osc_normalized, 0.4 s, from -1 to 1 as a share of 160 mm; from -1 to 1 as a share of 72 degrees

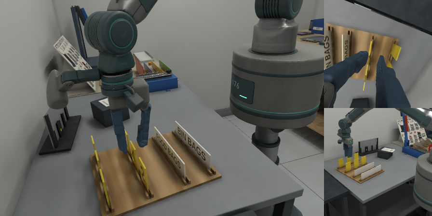R 663 280 137, 2 0 -100, 100 0 2, 26. Base. Camera 700 735 437, -25 -87 -43, -95 30 -7

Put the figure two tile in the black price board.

[-0.121, 0.052, -0.071, 0.001, 0.009, 0.053, 0.41, 0.000, 0.000, 0.000]
